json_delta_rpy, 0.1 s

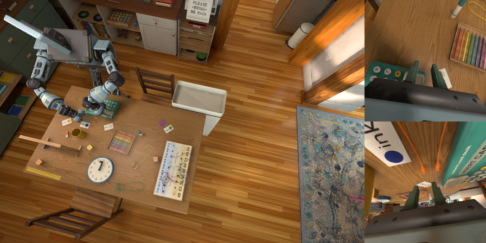R 614 114 65, 11 70 -70, -99 16 0, 32. L 559 303 113, 9 56 -82, 99 -15 1, 32. Base. Camera 1075 944 1417, -35 2 -94, -5 100 4

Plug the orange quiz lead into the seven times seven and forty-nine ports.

{"right": {"position": {"x": -0.1, "y": 0.9, "z": -6.5}}}
